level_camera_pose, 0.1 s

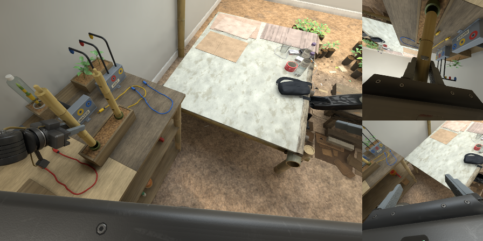R 481 397 265, -32 61 72, 92 0 40, 110. L -381 548 328, 31 64 70, -91 0 41, 31. Base. Head 5 57. Camera 795, 0 84 54, 100 0 0
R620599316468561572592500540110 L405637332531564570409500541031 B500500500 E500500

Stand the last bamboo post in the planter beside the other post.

L405640332531564570409500541000
